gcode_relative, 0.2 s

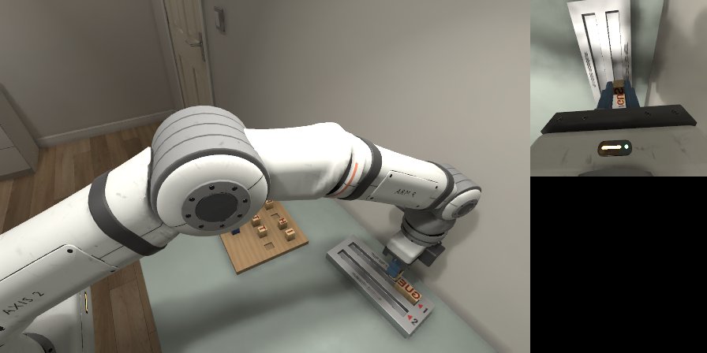R 756 -155 914, 1 0 -100, 100 8 1, 19. Base. Camera 360 -267 1417, 39 65 -65, 87 -50 1

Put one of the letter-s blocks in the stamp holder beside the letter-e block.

G91 G1 X0.1 Y-0.1 Z-11.0 A0.0 B0.0 C0.0 S9.0
